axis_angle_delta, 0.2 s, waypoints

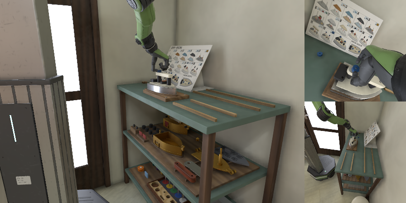R 336 -509 922, 16 1 -99, 38 -92 5, 17, tips 14 24 107, 17 68 108, 6 44 74, -10 41 66. Base. Camera -773 -402 1050, 96 -5 -26, -6 -100 -1

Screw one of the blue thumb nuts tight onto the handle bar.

position: -0.4 0.3 -0.2; rotation: 0.03 0.03 1.00 4.5; gripper: 1.5; thumb: 0.9 0.2 -0.1; index: 0.0 0.0 0.0; middle: 0.0 0.0 0.0; ring: 0.0 0.0 0.0
base: 0.1 0.0 0.2
